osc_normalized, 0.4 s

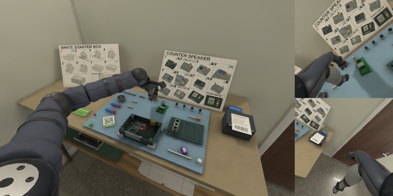R 500 -305 312, 0 0 -100, 100 0 0, 96, tips 15 -12 123, 21 106 124, 4 106 125, -13 107 122, -28 104 102. L 658 358 100, 9 2 -100, -99 -11 -9, 20, tips 15 -29 124, 23 -64 125, 6 -64 125, -10 -41 65, -21 -39 59. Base. Head 33 37. Camera 123 47 559, 67 43 -60, 54 -84 0

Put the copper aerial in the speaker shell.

[0.000, 0.000, 0.000, 0.000, 0.000, 0.000, -1.00, 0.000, 0.000, 0.000, 0.000, 0.000, 0.000, 0.000, 0.000, 0.000, 0.000, 0.000, 0.000, 0.000, 0.000, 0.000, 0.353, 0.217, -0.046, -0.027, 0.110, 0.056, 0.58, 0.000, 0.000, 0.000, 0.000, 0.000, 0.000, 0.000, 0.000, 0.000, 0.001, 0.004, 0.006, 0.000, 0.000, 0.000, 0.000, 0.000, 0.000, 0.000, 0.000]
